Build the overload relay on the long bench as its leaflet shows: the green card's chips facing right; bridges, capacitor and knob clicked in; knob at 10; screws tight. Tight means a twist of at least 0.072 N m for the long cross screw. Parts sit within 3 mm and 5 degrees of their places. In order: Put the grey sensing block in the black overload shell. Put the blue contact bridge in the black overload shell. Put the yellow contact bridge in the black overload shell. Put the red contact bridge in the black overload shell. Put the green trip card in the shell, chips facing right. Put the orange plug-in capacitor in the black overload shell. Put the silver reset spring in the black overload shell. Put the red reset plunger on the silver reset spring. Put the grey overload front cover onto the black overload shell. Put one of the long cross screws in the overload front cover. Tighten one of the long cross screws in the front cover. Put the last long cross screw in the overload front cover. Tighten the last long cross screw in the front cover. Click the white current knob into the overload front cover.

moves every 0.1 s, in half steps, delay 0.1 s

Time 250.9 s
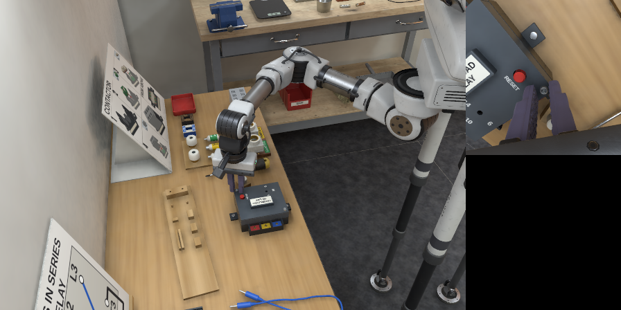C542 R488719456500600500401500512015e535666532

R500500500500380500500
R500500500500382500500
R500500500500382500500e498516499
R500500500500380500500
R500500500500380500500
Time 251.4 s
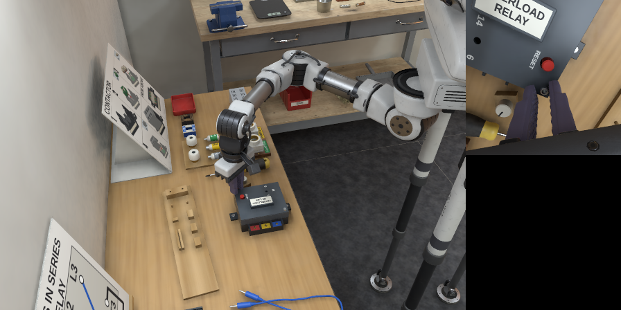C542 R488719456500600500444500417015e535669533

R500500500500382500500
R500500500500382500500
R500500500500382500500
R500500500500390500486
R500500500500430500500
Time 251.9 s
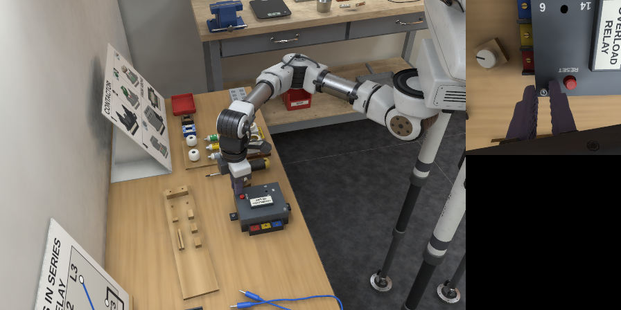C542 R488719456500600500548500412015e535671533

R500500500500472500500
hold
R500500500
hold
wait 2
R500500500500550500500
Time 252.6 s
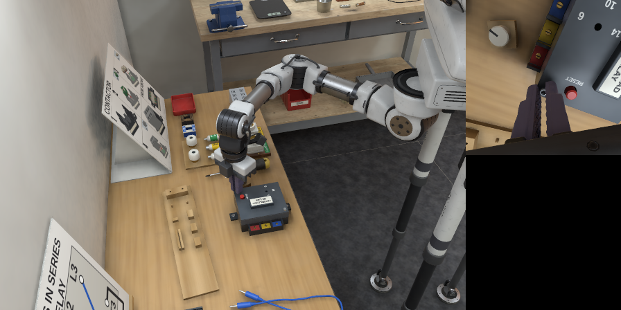C542 R488719456500600500573500432008e535672533

R500500500500598500500e500498500
R500500500500618500500
R500500500500618500500
R500500500500618500500
R500500500500618500500
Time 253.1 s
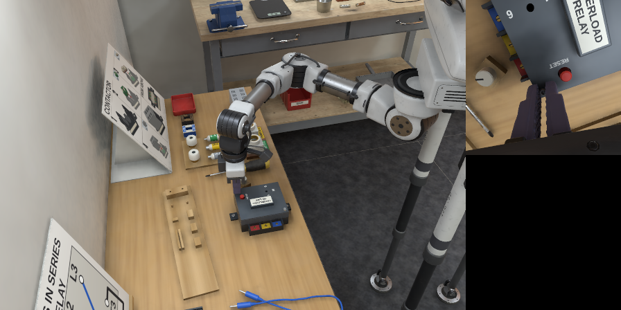C542 R488719456500600500504500400008e535671533

R499500502500618500500e499496497
R499500502500620500500
R499500502500620500500
R501500503500618500500
R501500503500618500500
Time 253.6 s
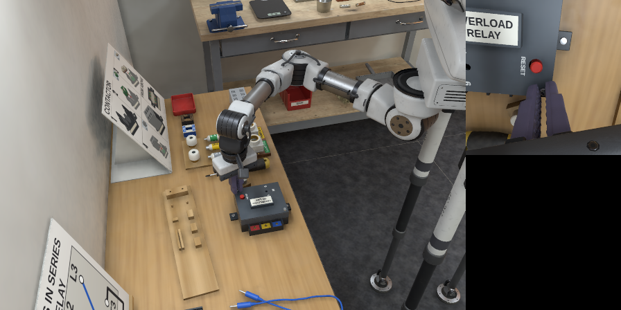C542 R488720455500600500408500461008e535668532

R501500503500620500500
R501500503501620498500
R501500503501618498500e502492501
R503500503501618498500
R503500503501620498500
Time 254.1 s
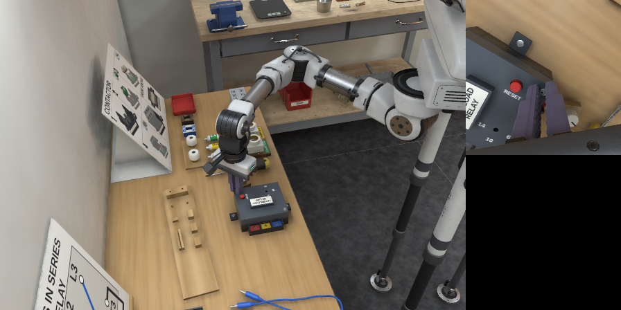C542 R487720455500600500423500563008e535665532

R503500503501620498500
R504500501501618498500e501488498
R504500501501618498500
R504500501501618498500
R504500501501618498500
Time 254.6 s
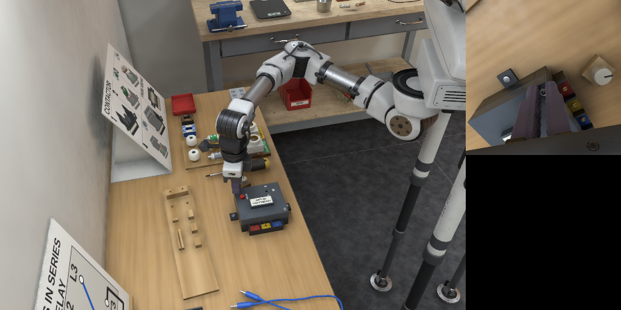C542 R487720456499600500521501598008e536661533

R504502499501618498500
R504502499501618498500e501484496
R504502499501618498500
R504502499501618498500
R503502499501612498510
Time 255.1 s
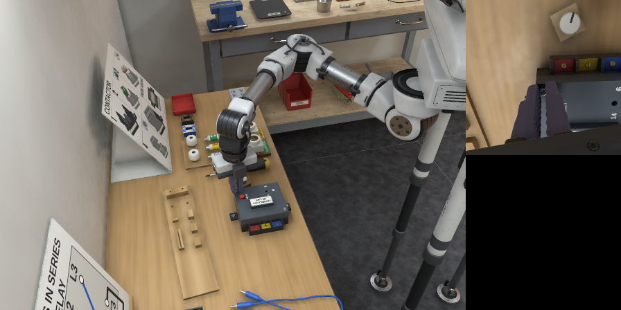C542 R487720456499600500596501526008e537656532

R503502499501570498506
R503502499499526497500
hold
R500500500500492500500
R500498500500450500500
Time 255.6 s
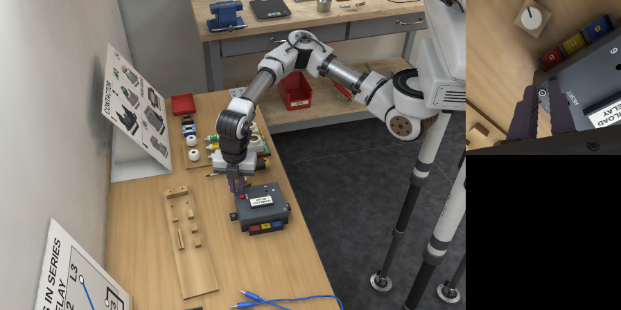C542 R488720456500600500599500484014e537653531

R500498500500406500500
R500500500500386500500e494530504
R500500500500382500500
R500502500500382500500
R498500499499382502500
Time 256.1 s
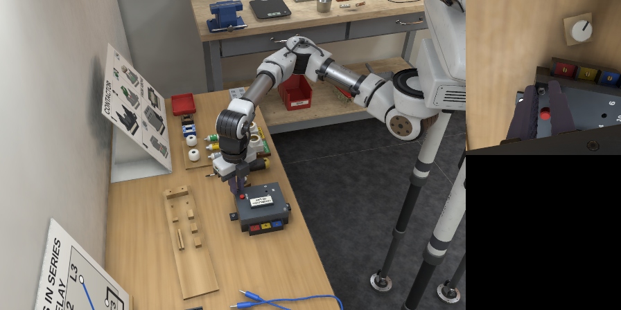C542 R488720456500600500575500567014e536658532

R500500500500380500500
R500500500500380500500
R500500500500382500500
R500500500500382500500
R500500500500380500500
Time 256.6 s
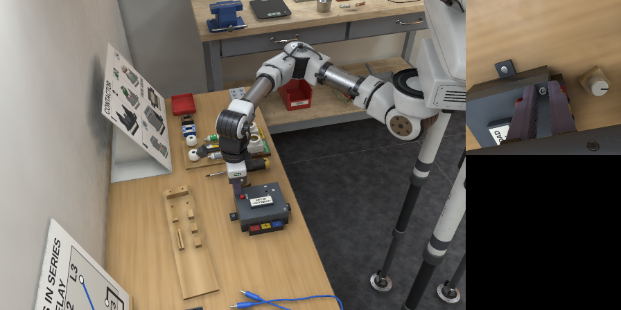C542 R488720456500600500475500597014e536662532

R500500500500380500500
R500500500500382500500
R500500500500382500500
R500500500500382500500e496520499
R500500500500382500500
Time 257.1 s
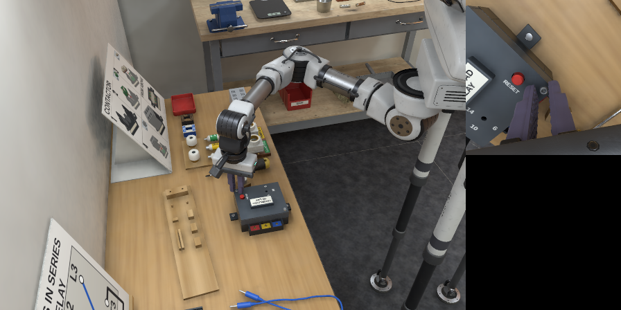C542 R488720456500600501402500522014e535665532

R500500500500382500500
R500500500500380500500
R500500500500380500500
R500500500500382500500
R500500500500382500500
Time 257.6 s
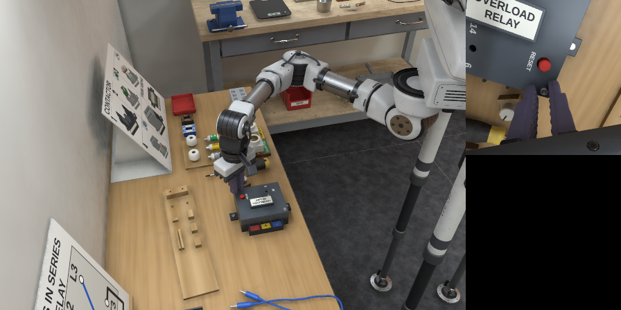C542 R488720456499600500436500423014e535669533

R500500500500380500500
R500500500500380500500e497514497
R500500500500382500500
R500500500500382500500
R499500502502390501486
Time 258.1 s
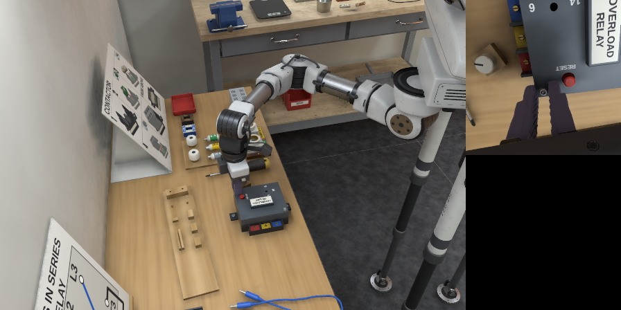C542 R488720456500600500538500408014e535672533

R500500500502430501500
R500500500500474500500
hold
hold
R500500500500500500500
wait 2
R500500500500548500500
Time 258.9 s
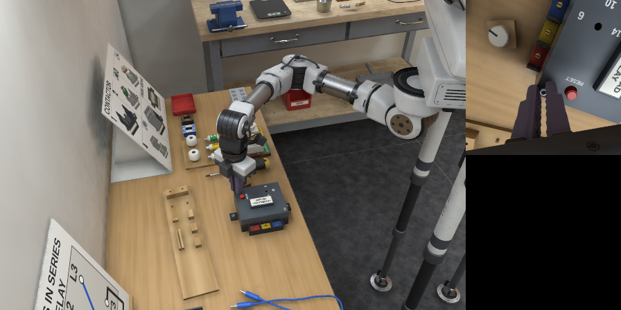C542 R488720456500600500573500432008e535672533

R500500500500598500500
R500500500500618500500e499498497
R500500500500618500500
R500500500500618500500
R500500500500618500500
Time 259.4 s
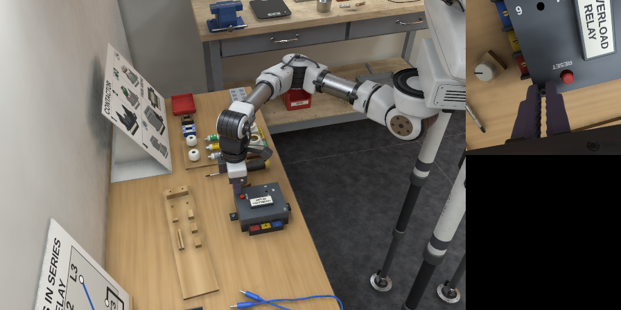C542 R488720456500600500515500401008e535671532

R499500502500618500500
R499500502500618500500
R499500502500620500500
R501500503500620500500e503494503
R501500503500618500500
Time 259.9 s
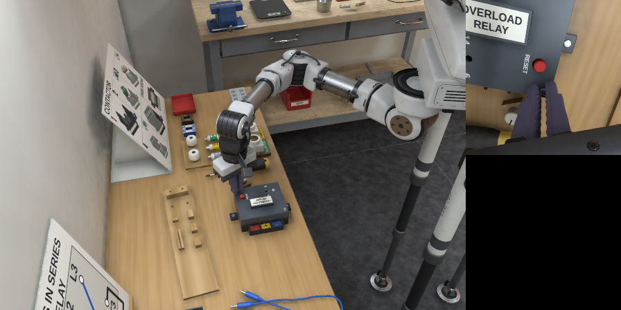C542 R488720455500600500419500441008e535668532

R501500503500618500500
R501500503500620500500
R501500503501620498500e502490501
R501500503501618498500
R503500503501618498500
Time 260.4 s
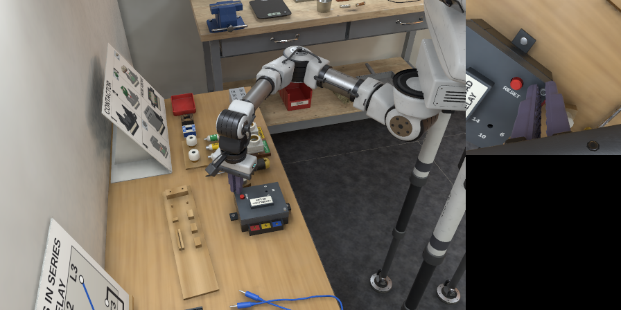C542 R487720455499600499416500555008e535665533

R504500501503618499500
R504500501503618499500e501486498
R502500501501620498500
R502500501500614500500
R499500502500586500500
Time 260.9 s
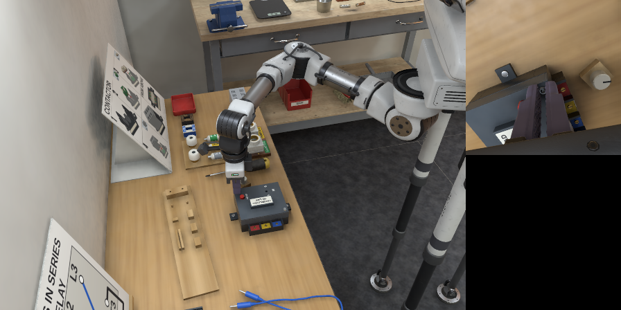C542 R488720456500600500510500600008e536662532

R499500502500558500500
R499500502502544501500
R499500502502540501500e499498497
R501500503501538498500
R501500503501544498500
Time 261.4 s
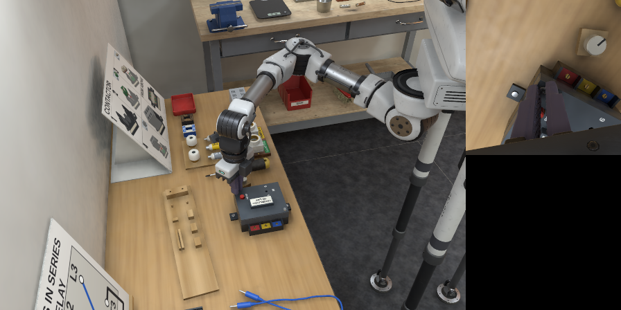C542 R488720456499600500562500578008e536659532

R501500503500572500500
R502500501502602501500
R502500501501616498500
R501500503501610498500e501484496
R501500503501570498500
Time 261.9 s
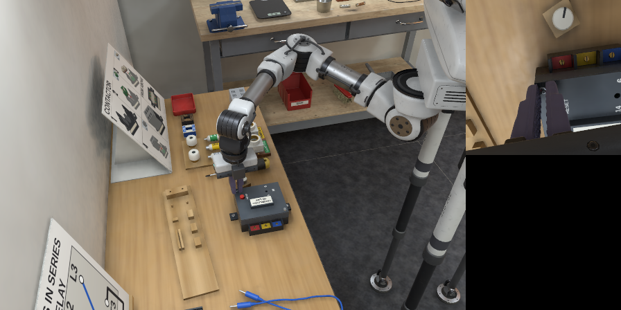C542 R487720455499600500599501516008e537655532

R502500501501526498500
hold
R502500501500500500500
hold
R502500501500500500510
R502500501500500500506
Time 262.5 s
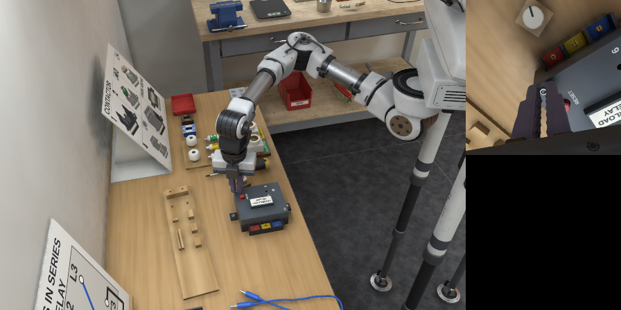C542 R487720456500600500599500484008e537654532

hold
hold
R503500499500490500500
R501500498500452500500
R500500500500410500500
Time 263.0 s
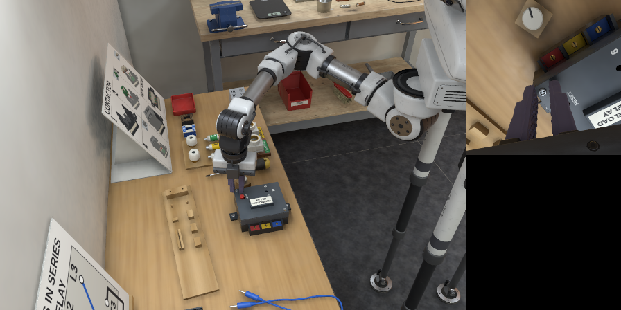C542 R488720456500600500599500485015e537654532

R500500500500390500500
R500500500500388500500
R498500499502386501500
R498500499500394500486
R500500500500432500500
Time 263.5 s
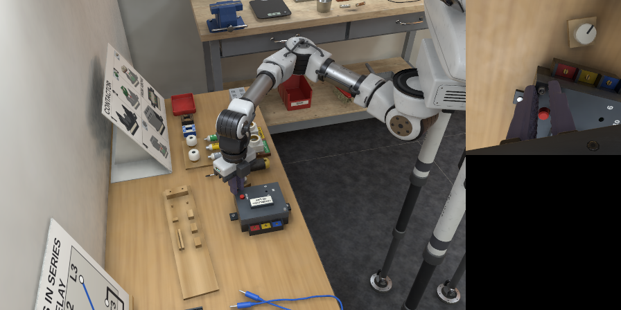C542 R488720456500600500577500564014e536658532

hold
hold
R500500500500500500500
hold
R500500500500508500500
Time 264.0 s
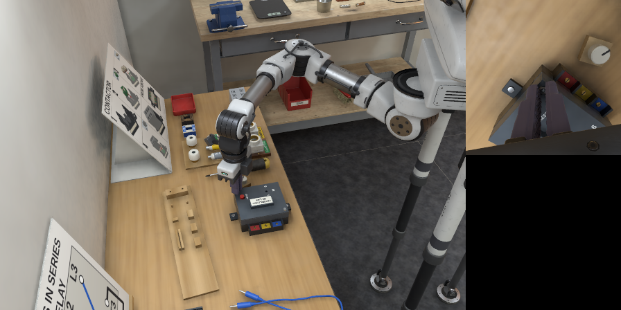C542 R488720456500600500545500589008e536660532

R502500501500542500500
R502500501500580500500e502494501
R499500502500596500500
R499500502500596500500
R501500503501586498500
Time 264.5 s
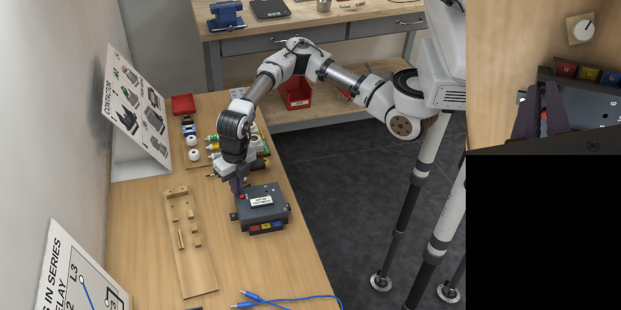C542 R487720455499600500586501552008e536658532

R502500501501572498500
R502500501501560498500
R502500501500548500500
R502500501500532500500
R502500501501518498500
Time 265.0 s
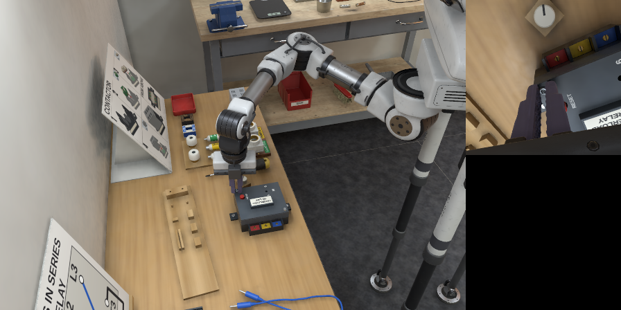C542 R487720456499600500600501497008e537654532

R502500501501510498500
R502500501500510500500
R502500501500510500500
R502500501501508498500
hold
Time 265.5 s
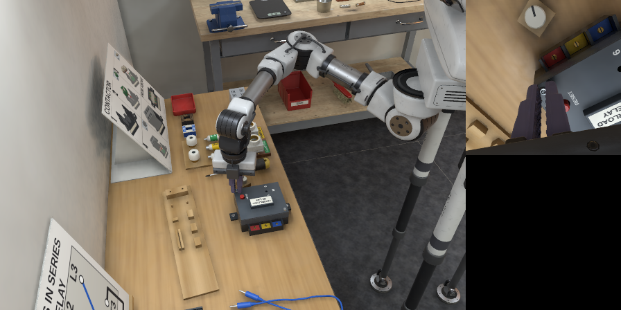C542 R487720456499600500599500486008e537654531

R502500501500502500500
hold
hold
R502500501501500498510
R502500501501500498506
hold
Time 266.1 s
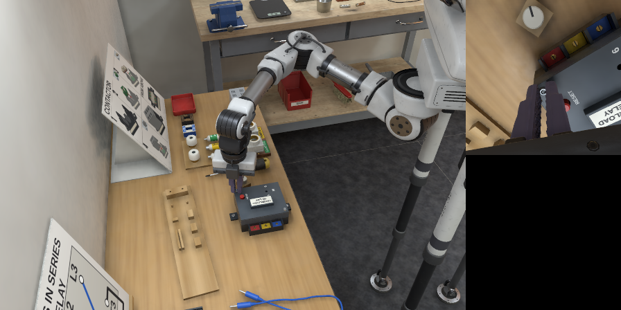C542 R487720456499600500599500484008e537653531

R502500501500498500500
R502498501
R501484503500492500500
R502470507500480500500
R503474518500456500500e510504514
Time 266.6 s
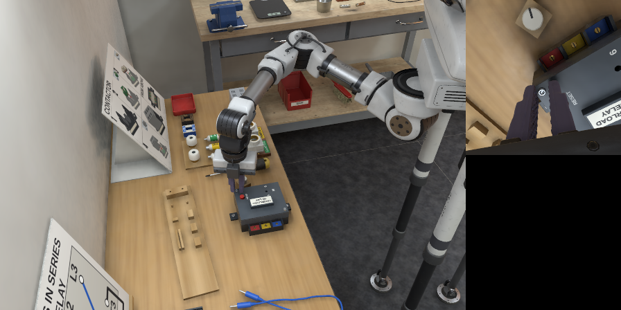C542 R488719456500600500599500487014e537653532

R504488527500432500521e512516521
R505498531500420500500e514520523
R506500533500416500500
R506500533500416500500
R506500533500416500500
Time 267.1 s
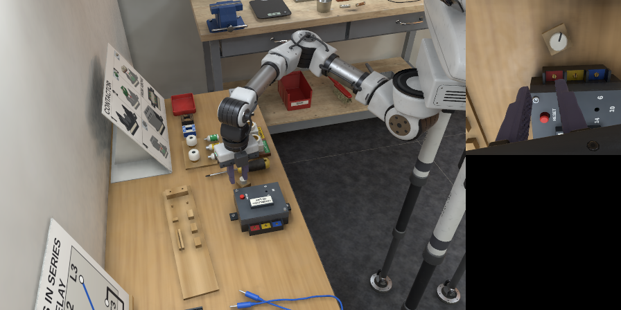C542 R489715463500600500589500545035e541656537

R506500533500414500500
R506500533500416500500
R505506529500424500500
R505514525502436501500
R503524516500456500500
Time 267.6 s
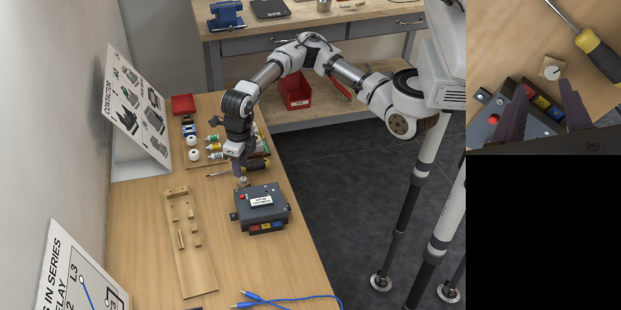C542 R491715471500600500534500594035e546660543

R501528509500474500500
R501520504
hold
hold
hold
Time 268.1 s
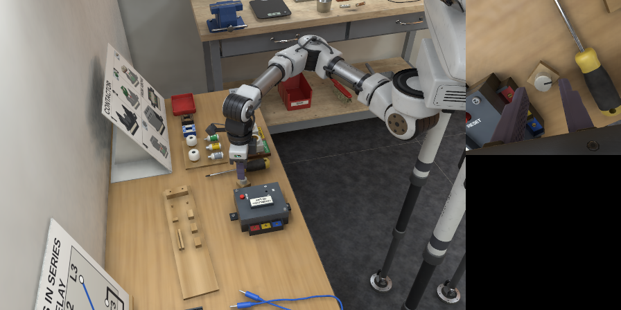C542 R491720474500600500512500599035e547663545

R503516499500498500500
R503532499500496500500
R503538499500496500500
R503530499500498500465
R500518500
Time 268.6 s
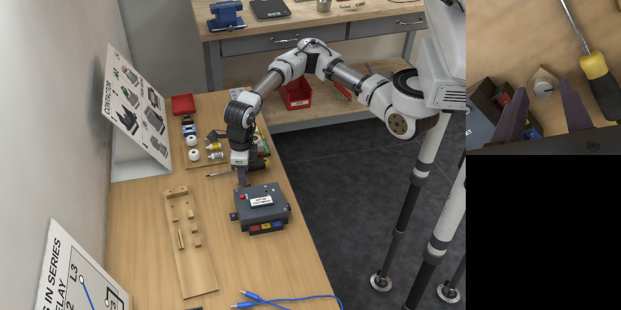C542 R492726474500600500510500600035e547666545

R500506500
hold
hold
hold
R500496500
R500480500e500500500
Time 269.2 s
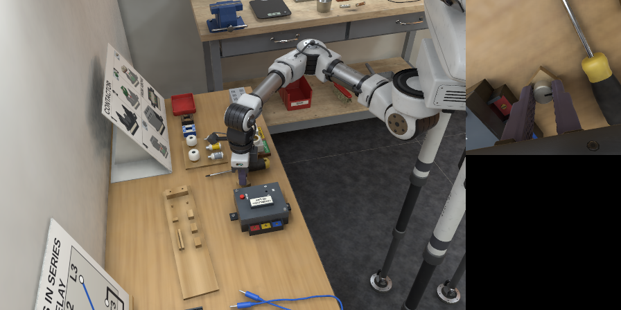C542 R492728474500600500510500600021e547667545

R503460497500506500500e502488501
R513440487500524500500
R520430477500546500500
R529444467500564500500
R533468462500572500500
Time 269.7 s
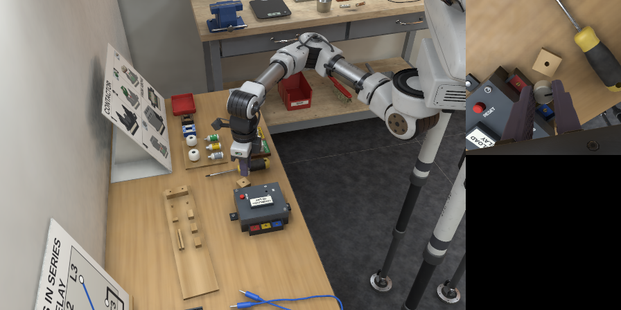C542 R494716471500600500527500596021e547661544

R534488460501576498500
R534498460501578498500
R536500461500578500500
R535500463500576500500e492480485
R529502467498568499500e492484485
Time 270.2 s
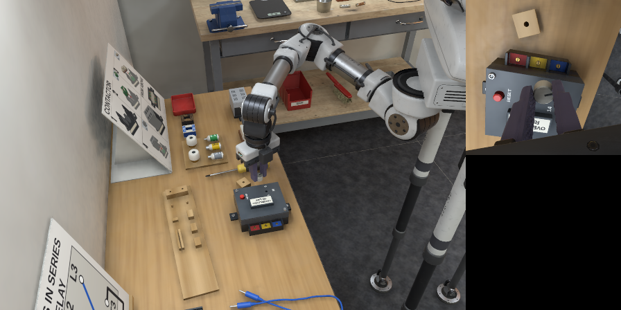C542 R503712460500600501583500556021e546652540

R524506472498554499500
R514516483500532500500
R506526494
R500520500
hold
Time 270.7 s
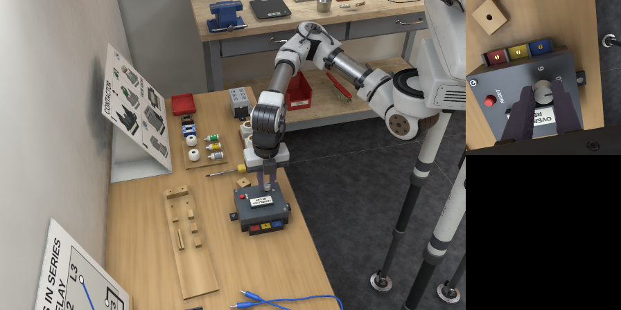C542 R508716454500600500598500520021e544649537

hold
hold
R500502500500502500500
R498504499
R498504499500502500500
R498504499
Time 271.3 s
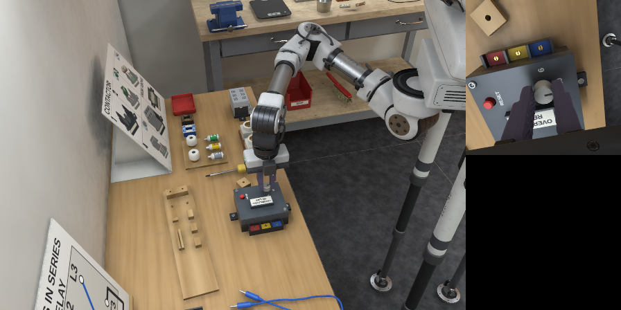C542 R508716455500600500598500519021e544650537

R500504500
R500504500
R500504500
R500506500
R500508500
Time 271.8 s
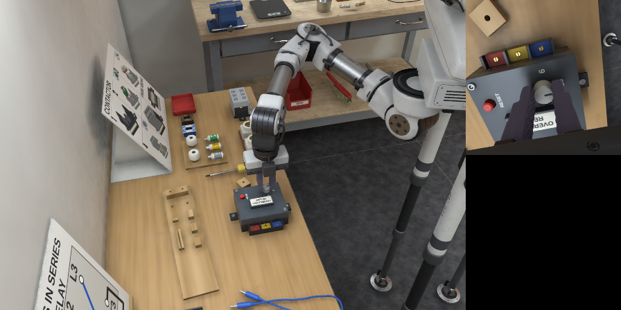C542 R508717455500600500598500519021e543650537

R500508500
R500500500
hold
hold
hold
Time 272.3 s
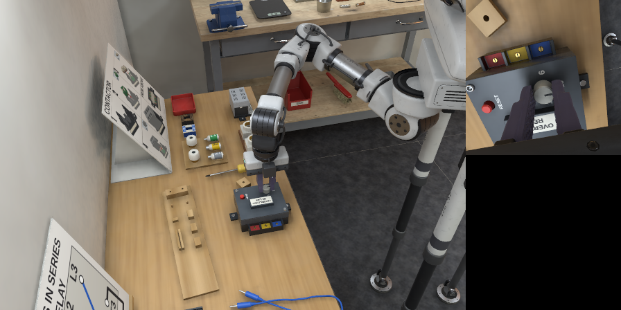C542 R508718455500600500598500519021e543651537

hold
hold
R500506500
R500512500
R501516498
R501522498
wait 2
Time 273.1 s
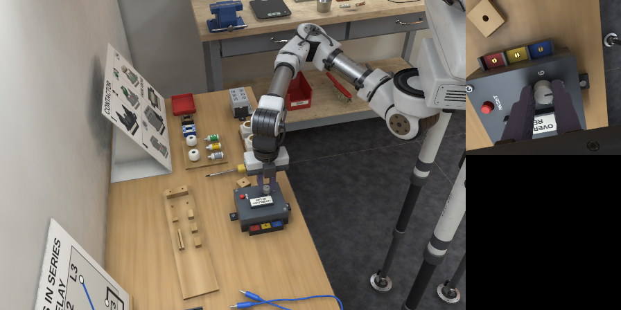C542 R508718455499600500598501518021e543651537

R498514499
R498508499
R498502499
R498496499
hold
hold
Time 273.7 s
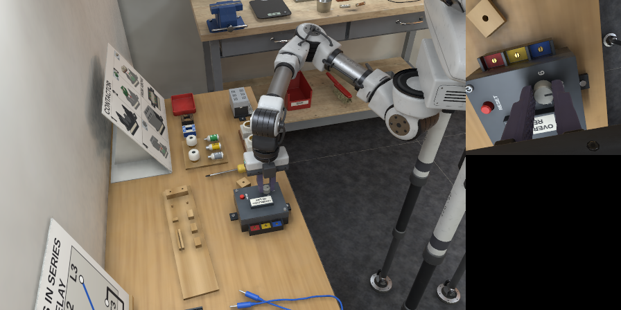C542 R508718455500600500598500519021e543651537

R500500500
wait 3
R500500500500500500510
R500500500500500500506
hold
hold
R500498500
R500486500
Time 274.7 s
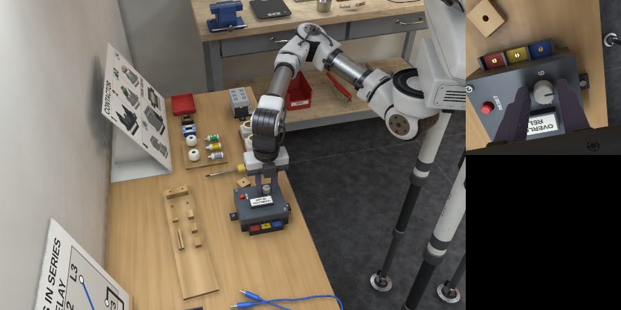C542 R508718455500600500598500519027e543650537

R500468500
R498442499
R500422500
R500418500
R500424500500500500540
